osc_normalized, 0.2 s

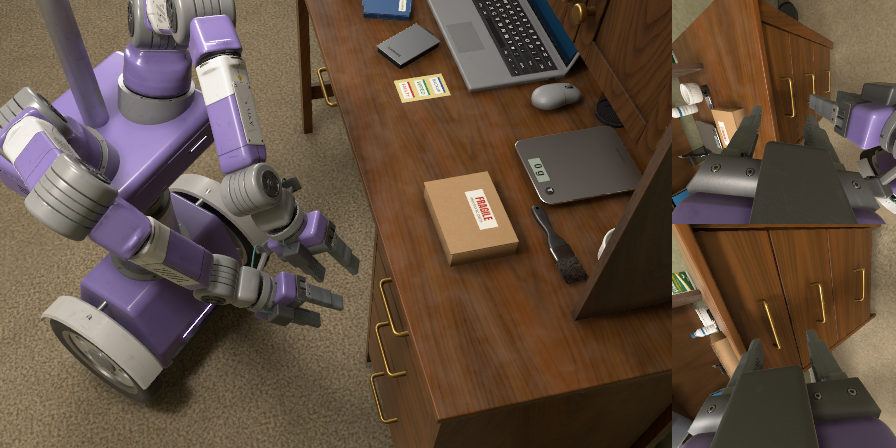R 573 -79 111, 64 49 -59, -47 -36 -81, 60. L 588 -68 252, 52 22 -82, -76 -32 -57, 59. Camera 948 -633 1300, -31 50 -81, 84 54 0

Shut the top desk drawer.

done
